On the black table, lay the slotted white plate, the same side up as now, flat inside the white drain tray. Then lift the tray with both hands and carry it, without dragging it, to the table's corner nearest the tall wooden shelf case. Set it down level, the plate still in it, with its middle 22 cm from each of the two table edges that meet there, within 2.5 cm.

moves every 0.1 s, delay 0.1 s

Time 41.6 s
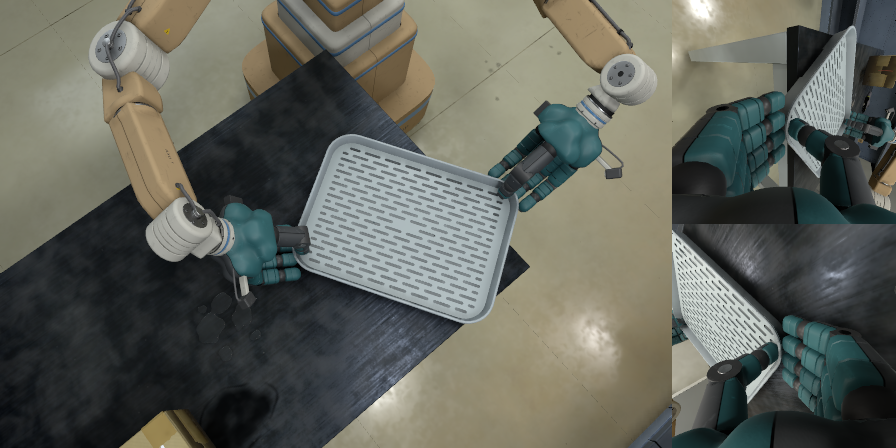C573 R481752317554583511418555483001t500482679i543508682m514508682r486508682l457508682e415702388 L587750348442567454448426458002t500518680i543491682m514491682r486491682l457491682e597715457

Ri500495498m500495498r500495498l500495498
hold
hold
hold
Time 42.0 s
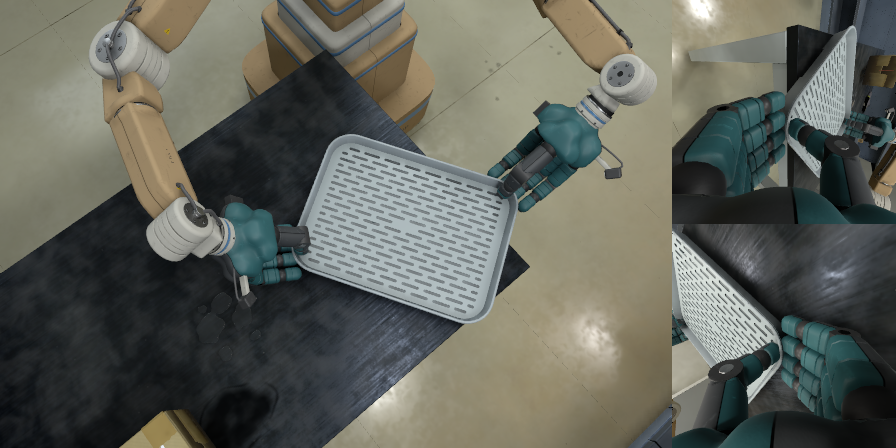C573 R481752317554583511418555484000t500483679i543507682m514507682r486507682l457507682e416702388 L587750348442567454447426458002t500518680i543491683m514491683r486491683l457491683e597714457

R497488502 L501489503
R497478502 L501478503
R497471502 L502470502
R496471502 L501470502
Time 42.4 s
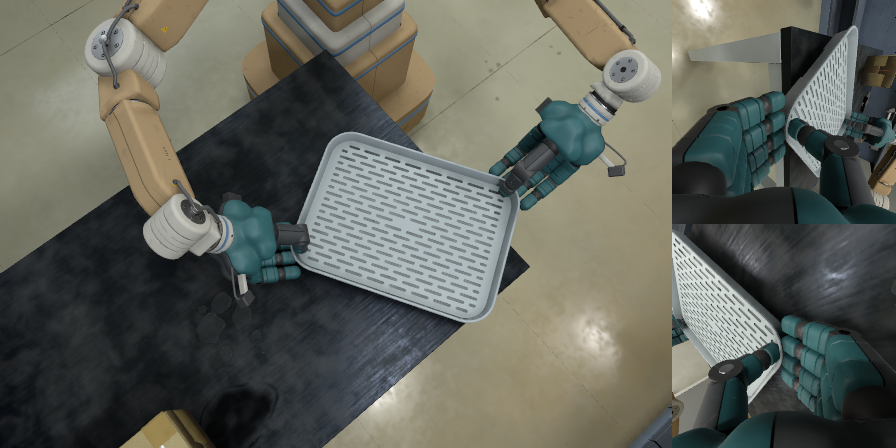C573 R481747317554584511418555484000t500483679i543507682m514508682r486507682l457507682e415699388 L586745348442567454447426458002t500518680i543491683m514491683r486491683l457491683e597714457

R490474498 L494474499
R482479493 L487479495
R475488489 L479487490
R471494487 L476492488
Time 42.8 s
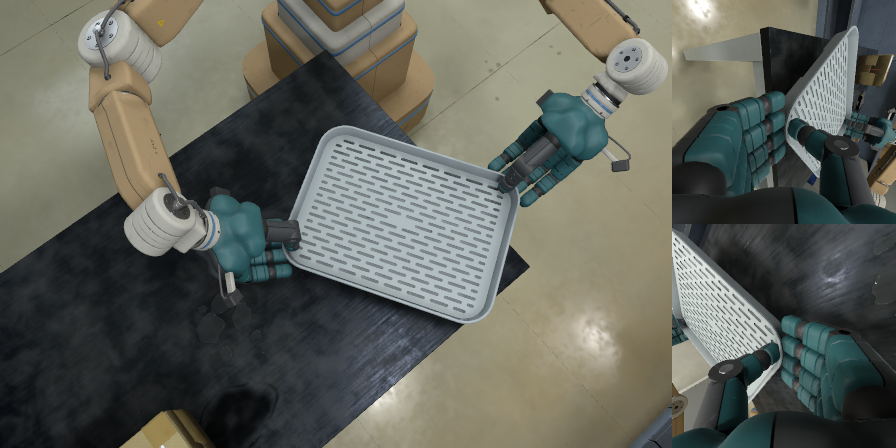C573 R476738315554584511418555484000t500483679i543507682m514507682r486507682l457507682e414694386 L582736346442567454447426458002t500518680i543491683m514491683r486491683l457491683e596710455

R470497486 L475496488
R472499487 L476498489
R478506492499500500500 L482505492
R484513496 L489511496
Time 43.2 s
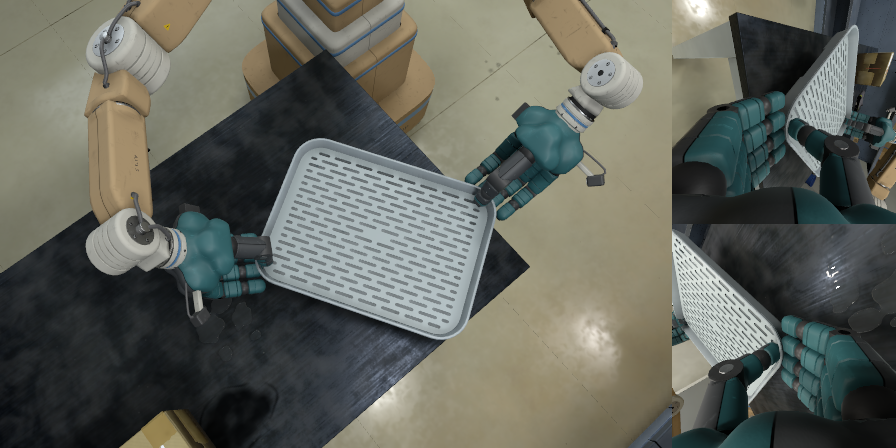C573 R465739308554583511418556484000t500483679i543507682m514507682r486507682l457507682e419693383 L571737339442567455447426458001t500518680i543491683m514491683r486491683l457491683e590706451

R491517499 L495516501
R496518501 L500517503
R498516502 L502516505
R498513503 L502512505
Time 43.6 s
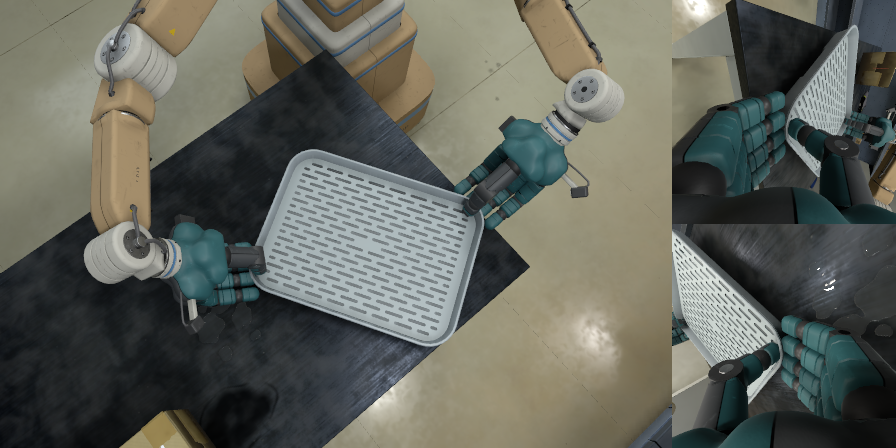C573 R462747307554583511418555484000t500483679i543507682m514507682r486507682l457507682e420697383 L568745338442567454447426458001t500518680i543491683m514491683r486491683l457491683e587706450

R498509503 L502509505
R497506502 L501505504
hold
R498499502
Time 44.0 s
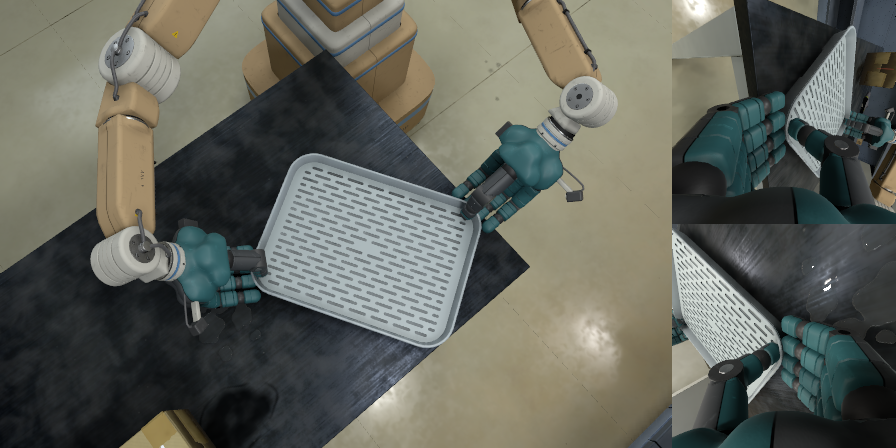C573 R462752307554583511418555483000t500483679i543507682m514507682r486507682l457507682e421699383 L568749338442567454448426458002t500518680i543491683m514491683r486491683l457491683e587707450

L502500505
hold
Rt500512495i500497499m500497499r500497499l500497499 Lt500487494i500504498m500505498r500504498l500504498
R498498502t500504499i500499500m500499500r500499500l500499500 L502498505t500495498i500501499m500501499r500501499l500501499
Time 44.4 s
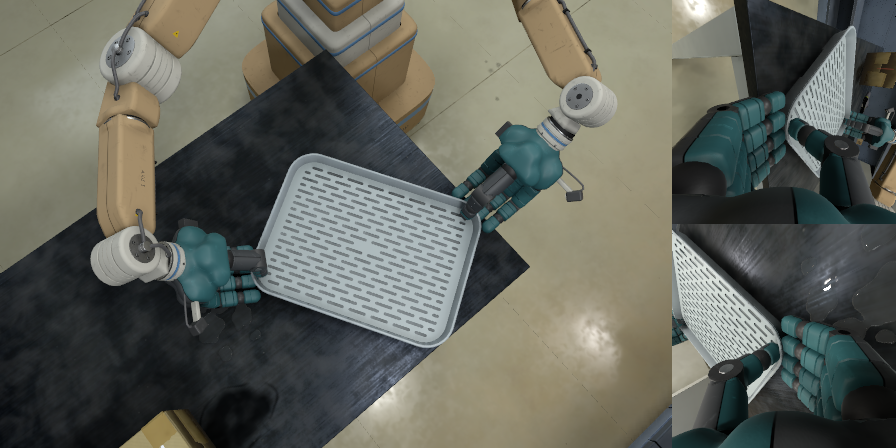C573 R462752307554583511418555483000t500483679i543507682m514507682r486507682l457507682e422700383 L568750338442567454447426458001t500518680i543491683m514491683r486491683l457491683e587706450

R499497503t500499500i500501500m500501500r500501500l500501500 L501497505t500501500i500499500m500499500r500499500l500499500
R499496503t500499500i500501500m500501500r500501500l500501500 L501496504t500501500i500498500m500498500r500498500l500498500
R500495503t500499500i500502500m500502500r500502500l500502500 L501495504t500501499i500498500m500498500r500498500l500498500
Rt500498500i500503500m500503500r500503500l500503500 L500494504t500501499i500497500m500497500r500497500l500497500
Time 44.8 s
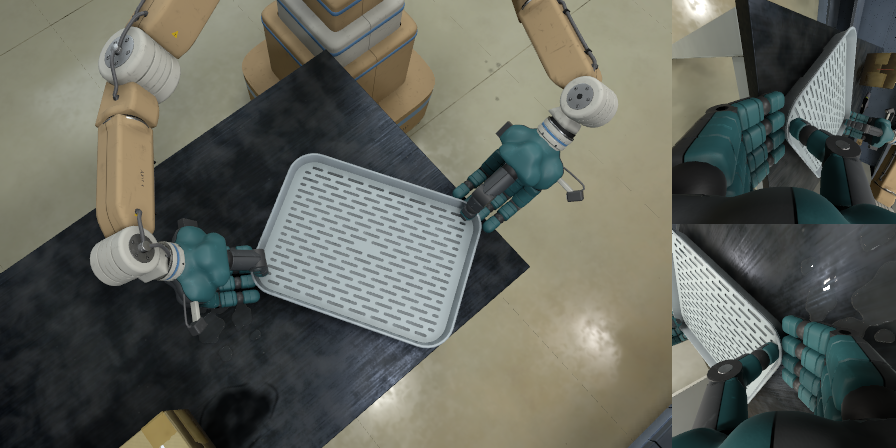C573 R462751307554583511418555483002t500481680i543508682m514508682r486508682l457508682e421699383 L569749338442567454448426458005t500521681i543490683m514490683r486490683l457490683e587707450

R500494503t500494499i500508500m500508500r500508500l500508500 L499493505t500505499i500492500m500492500r500492500l500492500
R500494503t500490500i500512501m500513501r500512501l500512501 L498494505t500509500i500489501m500489501r500488501l500489501
R500493503t500496500i500506501m500507501r500506501l500506501 L499493505t500503501i500494501m500494501r500494501l500494501
R495485502t500493501i500508501m500509501r500508501l500508501 L504487508t500506501i500492501m500492501r500492501l500492501
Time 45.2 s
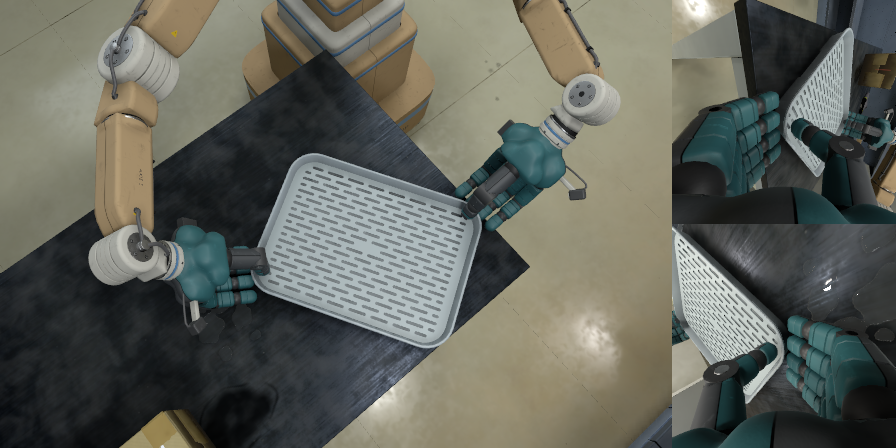C573 R462750307554583511418555483016t500475679i543518683m514518683r486518683l457518683e421699383 L569748338442567454448426458019t500525680i543481683m514481683r486481683l457481683e587707450

R489475502t500490501i500511501m500511501r500511501l500511501 L509479512t500510500i500489500m500489500r500489500l500489500
R482468506t500484501i500516501m500516501r500516501l500516501 L513473517t500515500i500485500m500485500r500485500l500485500
R477467512t500488500i500513500m500513500r500513500l500513500 L514470520t500511500
R473470518t500493500 L514469522i500493500m500493500r500493500l500493500
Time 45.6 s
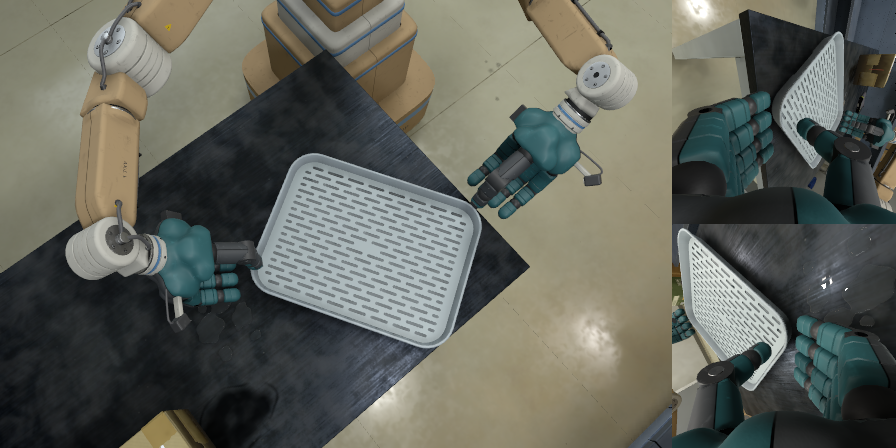C573 R457740307554583511418555483039t500466680i543531684m514531684r486531684l457531684e419694383 L574739342442567453448426458040t500535681i543469684m514469684r486469684l457469684e590710453

R473475522 L512471522
R478481520 L509477519
R484486516 L507483514
R491492510 L503491508
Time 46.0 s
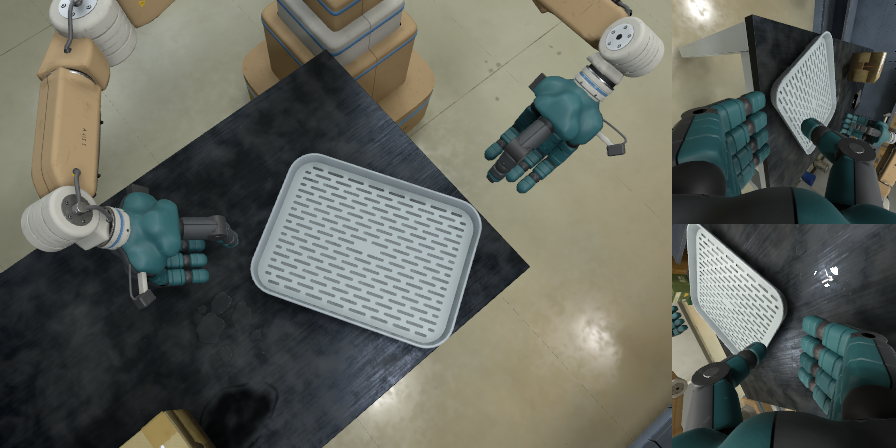C573 R447731314554583510418555483048t500461680i543536683m514536683r486536683l457536683e409682390 L579729350443567453448426458049t500539681i543464684m514464684r486464684l457464684e595714456

hold
R500498504
L500498502
hold
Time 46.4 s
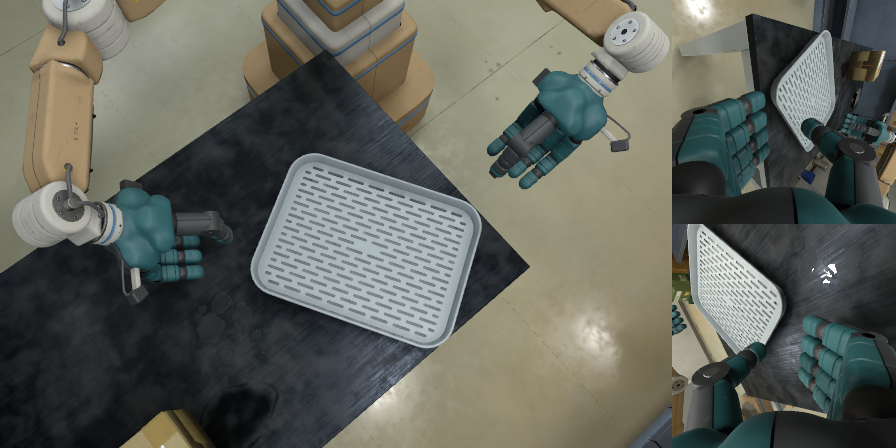C573 R445730315554583511418555483049t500461680i543536683m514536683r486536683l457536683e407679392 L579728351442567454448426458049t500539681i543464684m514464684r486464684l457464684e596714457

hold
L500497502
L500496503
L500496504
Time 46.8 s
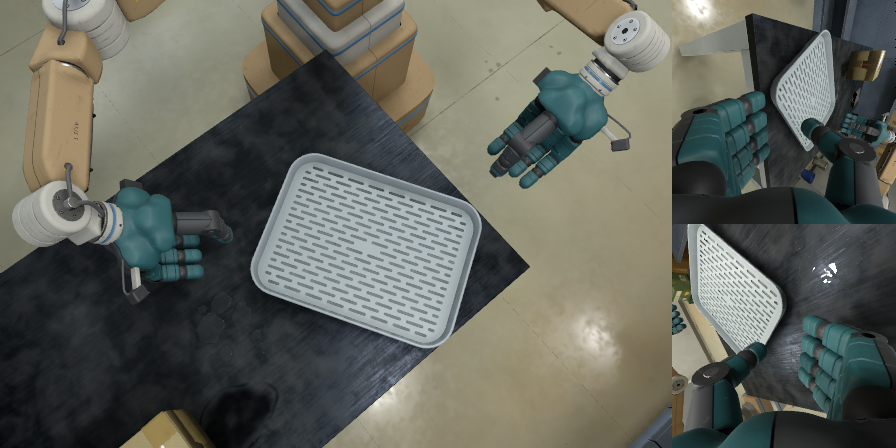C573 R445730315554583511418555483049t500461680i543536683m514536683r486536683l457536683e407679392 L579727351442567454448426458049t500539681i543464684m514464684r486464684l457464684e596714457

hold
hold
hold
hold
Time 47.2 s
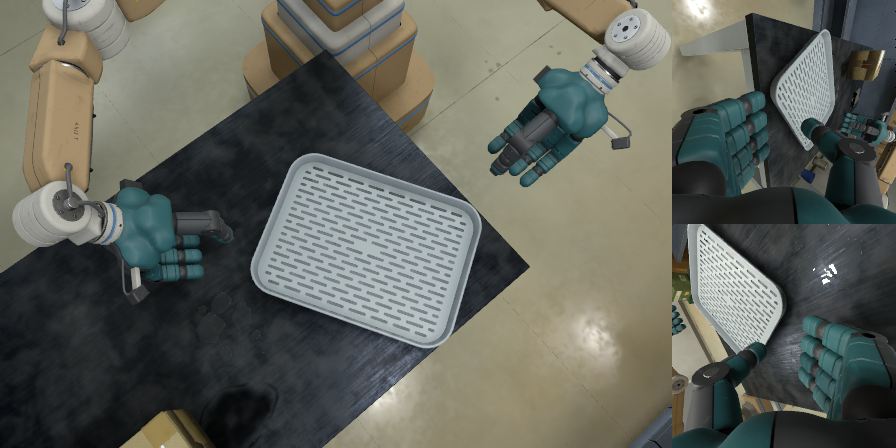C573 R445730315554583511418555483049t500461680i543536683m514536683r486536683l457536683e407679392 L579727352442567454448426458049t500539681i543464684m514464684r486464684l457464684e596714457

hold
hold
hold
hold
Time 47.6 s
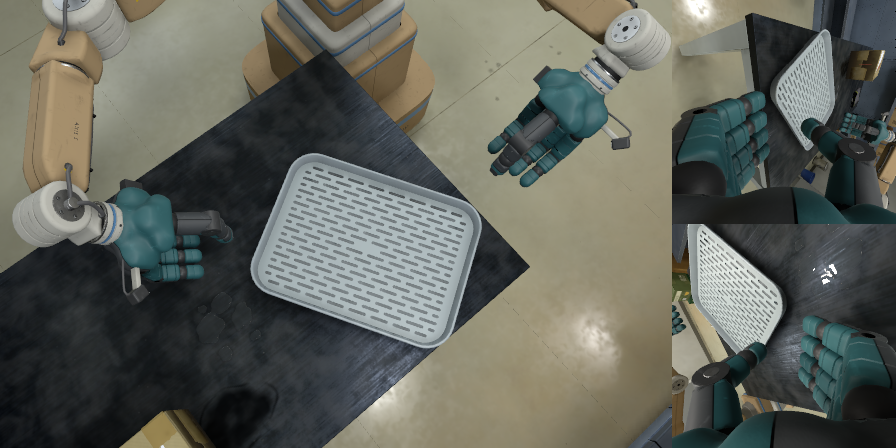C573 R445730315554583511418555483049t500461680i543536683m514536683r486536683l457536683e407679392 L579727352442567454448426458049t500539681i543464684m514464684r486464684l457464684e596714457

hold
hold
hold
hold
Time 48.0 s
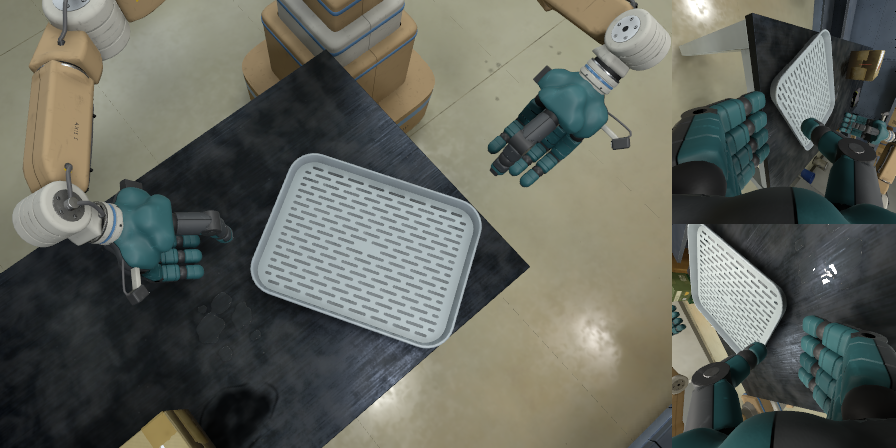C573 R445730315554583511418555483049t500461680i543536683m514536683r486536683l457536683e407679392 L579727352442567454448426458049t500539681i543464684m514464684r486464684l457464684e596714457

hold
hold
hold
hold
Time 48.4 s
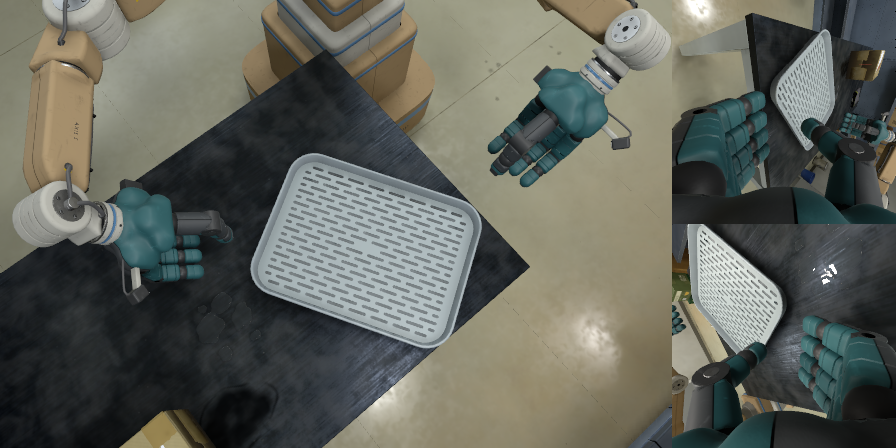C573 R445730315554583511418555483049t500461680i543536683m514536683r486536683l457536683e407679392 L579727352442567454448426458049t500539681i543464684m514464684r486464684l457464684e596714457

done
